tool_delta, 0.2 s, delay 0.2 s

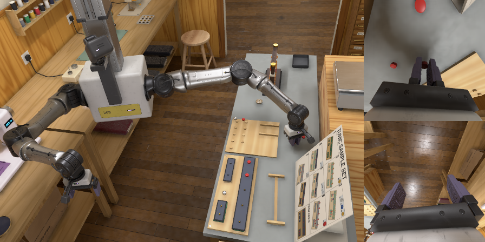R -505 1007 767, 0 100 0, -100 0 -1, 94. L 401 1205 1125, 0 100 0, -97 0 -26, 15. Base. Camera 1243, -8 66 74, 99 12 0

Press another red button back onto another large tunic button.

R500500500 L514527467500500500493
